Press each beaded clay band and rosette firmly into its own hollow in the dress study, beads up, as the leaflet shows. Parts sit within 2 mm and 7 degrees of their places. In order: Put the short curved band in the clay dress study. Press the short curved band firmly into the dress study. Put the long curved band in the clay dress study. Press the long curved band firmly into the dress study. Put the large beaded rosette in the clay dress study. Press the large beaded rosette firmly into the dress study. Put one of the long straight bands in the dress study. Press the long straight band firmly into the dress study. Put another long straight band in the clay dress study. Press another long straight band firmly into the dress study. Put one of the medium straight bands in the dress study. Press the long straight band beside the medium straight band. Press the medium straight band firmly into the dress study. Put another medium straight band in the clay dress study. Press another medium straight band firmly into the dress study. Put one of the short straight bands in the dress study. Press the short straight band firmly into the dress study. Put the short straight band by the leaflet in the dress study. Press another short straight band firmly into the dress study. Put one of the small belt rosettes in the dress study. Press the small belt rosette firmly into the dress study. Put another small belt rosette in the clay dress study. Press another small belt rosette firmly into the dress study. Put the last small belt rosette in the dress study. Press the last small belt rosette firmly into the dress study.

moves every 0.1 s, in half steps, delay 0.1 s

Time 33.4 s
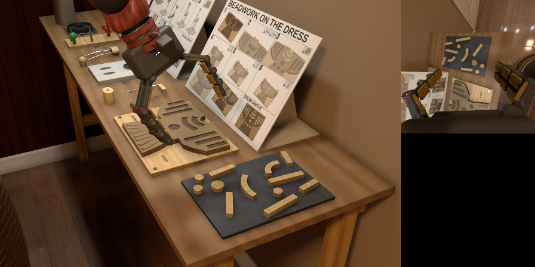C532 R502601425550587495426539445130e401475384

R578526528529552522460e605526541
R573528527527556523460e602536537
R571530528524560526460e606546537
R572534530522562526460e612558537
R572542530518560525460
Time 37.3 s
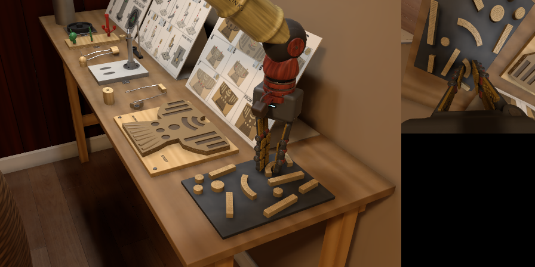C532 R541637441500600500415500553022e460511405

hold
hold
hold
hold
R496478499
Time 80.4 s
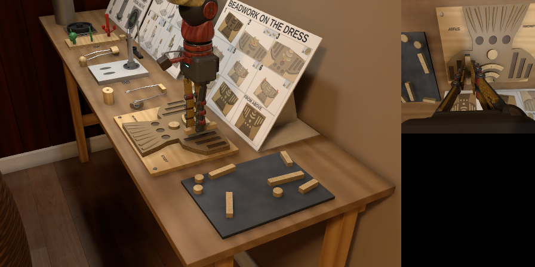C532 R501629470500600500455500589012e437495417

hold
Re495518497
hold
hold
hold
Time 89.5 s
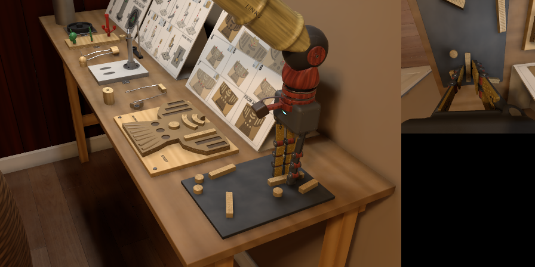C532 R549637430500600500463500593023e465512401

hold
R498496500
hold
Re496520501
hold
hold
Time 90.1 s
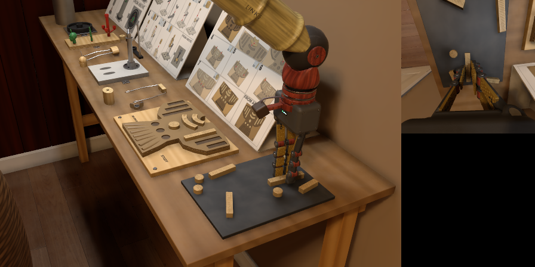C532 R549637431500600500463500593013e465512401

hold
hold
hold
R498476498
R493456504
R476438523
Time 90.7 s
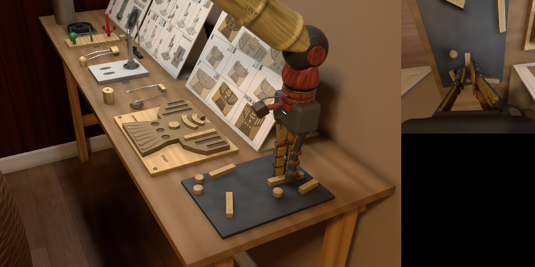C532 R549637431500600500463500593012e464512400

R455440548
R437454571498498500500
R426476583498496500500
R421492589
R423496588500498502500
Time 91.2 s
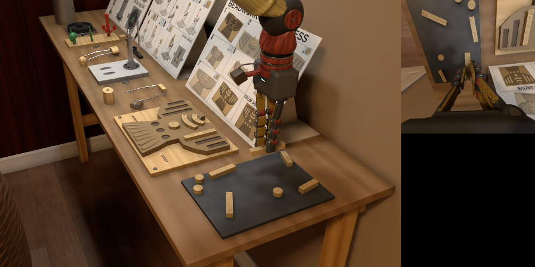C532 R537625444501600500461501592012e455502406

R425496588502496502500
R423496588
R421496589502496500500
R421496589500496500500
R423496588500496502500
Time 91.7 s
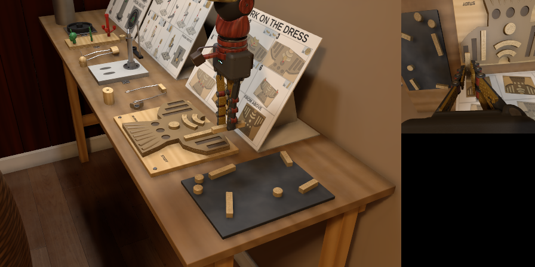C532 R517625467501600500459500591012e445498416

R425496588500496502500
R424498584
R428496583502498500500
R434498574
R444502563502498502500
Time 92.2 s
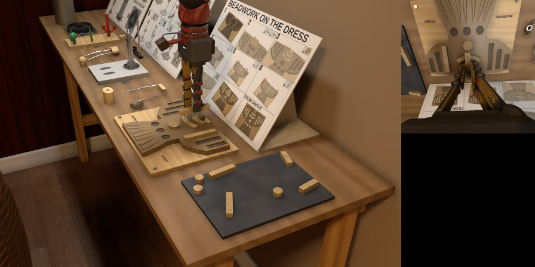C532 R497625490501600499456501590012e435498427

R457508548
R470514533
R485516516
R495512503
R499506496
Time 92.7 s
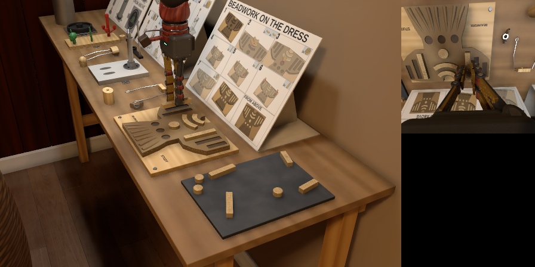C532 R487628502500600500455500590012e432500434

R499500496
hold
hold
hold
hold
R503496493
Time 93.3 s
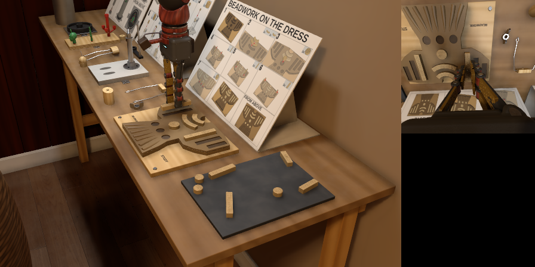C532 R487629502500600500455500590012e432501434

hold
hold
R500498498
hold
hold
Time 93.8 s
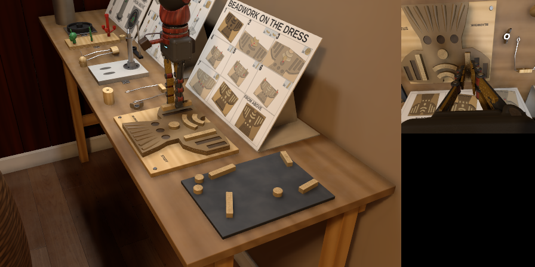C532 R487629502500600500456500590012e432501434

hold
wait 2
R502502498500498500500
R502508500
R502512500
R502510498
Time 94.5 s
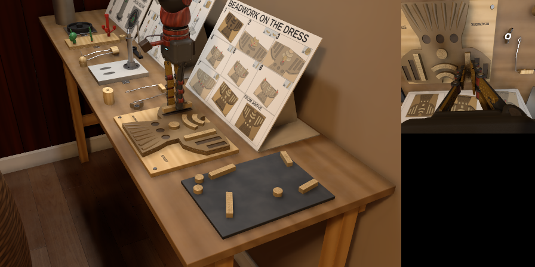C532 R487631502500600500455500589012e433502434

R499508496
R499504496
R500502498
R500502498
hold
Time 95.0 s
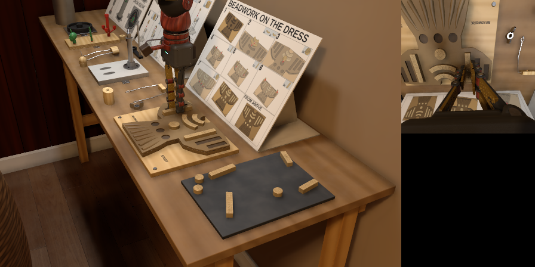C532 R487633502500600500455500589012e433503435

hold
hold
R499496496500500500510
R499496496500500500506
hold
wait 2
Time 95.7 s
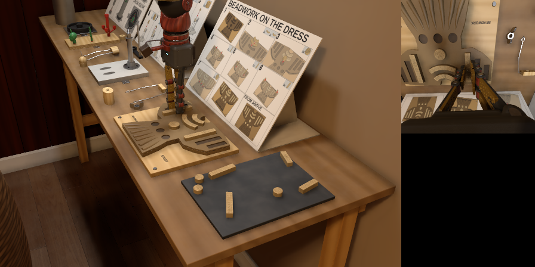C532 R487634502500600500455500589012e433503435

hold
R500494498
R500486498
R500476498
R498476500507500503500
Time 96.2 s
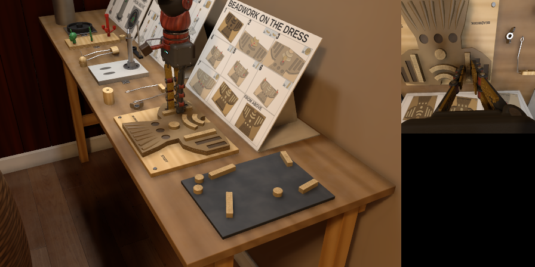C532 R487632502500600500455500589018e433503435

R495484505511500506500
R495490507516500507500
R496494509516500509500
R497498507514500507500
R497500505509500504500
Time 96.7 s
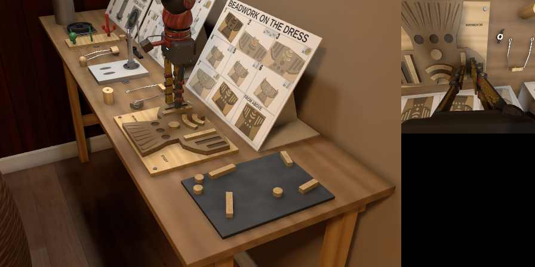C532 R486630504495599509455489589018e433500432

R498504500
R498506498502500502500
R499506496
R499504494
R499506494
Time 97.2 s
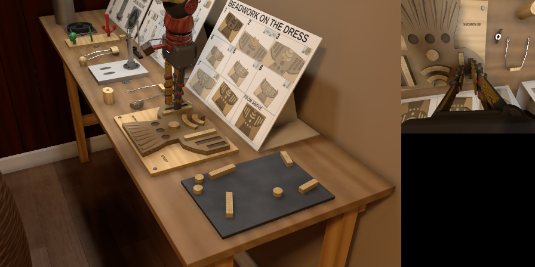C532 R486631505493599514455485588018e434501431

R499508494
hold
Re495530495
hold
hold
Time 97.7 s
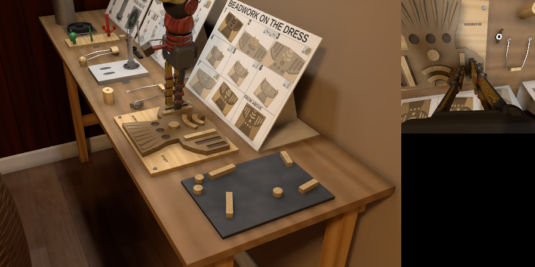C532 R486632504493599514455485588018e434502431

R498496498
R498488500
R498480498
R499474496
hold
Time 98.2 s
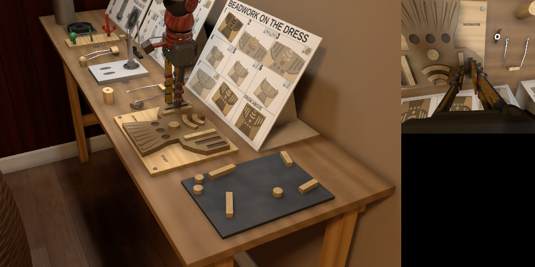C532 R486630505493599513455485588018e433502430

hold
R500498498
hold
R501494496500500500505
R504488483
